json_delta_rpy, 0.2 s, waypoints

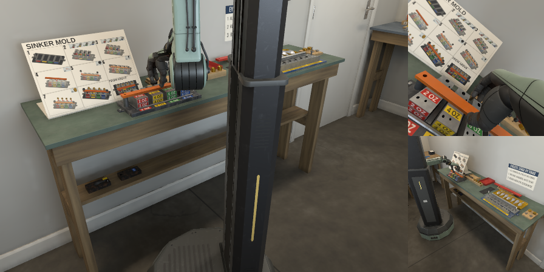R 181 -422 953, 8 -16 -98, 50 -85 18, 39, tips 19 28 148, 31 85 150, 7 85 150, -13 51 71. Base. Camera 126 900 1420, -9 -87 -49, -99 11 -1

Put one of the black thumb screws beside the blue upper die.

{"arm": {"position": {"x": -7.1, "y": -36.4, "z": 6.7}, "rotation": {"roll": 1.8, "pitch": 1.0, "yaw": 4.1}, "grip": 0.46, "thumb": {"thumb_x": 0.0, "thumb_y": -7.9, "thumb_z": 0.0}, "index": {"index_x": 0.0, "index_y": 6.4, "index_z": 0.0}, "middle": {"middle_x": 0.5, "middle_y": 6.7, "middle_z": 0.0}, "ring": {"ring_x": 0.0, "ring_y": -2.0, "ring_z": 7.1}}}
